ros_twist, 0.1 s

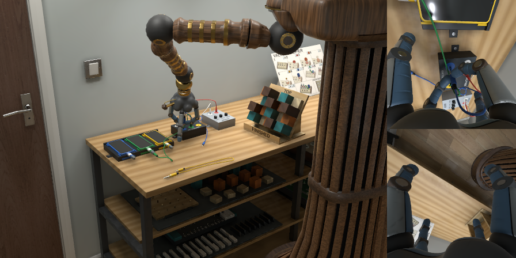R 412 -496 283, 0 0 -100, 0 100 0, 195, tips 0 -110 179, 109 0 179, 0 109 179, -109 0 179. L 623 429 74, 25 -8 -96, 52 85 7, 6, tips 0 12 163, 116 0 177, 1 -13 163, -115 0 177. Base. Camera -1331 1165 938, 85 -34 -39, -38 -93 -1

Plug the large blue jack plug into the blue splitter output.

right_twist: {linear: {x: 0.000, y: 0.000, z: 0.000}, angular: {x: 0.00, y: 0.00, z: 0.00}}
right_gripper: {position: 0.195}
right_thumb: {thumb_x: 0.000, thumb_y: 0.000, thumb_z: 0.000}
right_index: {index_x: 0.000, index_y: 0.000, index_z: 0.000}
right_middle: {middle_x: 0.000, middle_y: 0.000, middle_z: 0.000}
right_ring: {ring_x: 0.000, ring_y: 0.000, ring_z: 0.000}
left_twist: {linear: {x: 0.001, y: 0.006, z: -0.003}, angular: {x: -0.16, y: 0.09, z: 0.00}}
left_gripper: {position: 0.000}
left_thumb: {thumb_x: 0.000, thumb_y: 0.000, thumb_z: 0.000}
left_index: {index_x: 0.000, index_y: 0.000, index_z: 0.000}
left_middle: {middle_x: 0.000, middle_y: 0.000, middle_z: 0.000}
left_ring: {ring_x: 0.000, ring_y: 0.000, ring_z: 0.000}
cmd_vel: {linear: {x: 0.000, y: 0.000}, angular: {z: 0.00}}
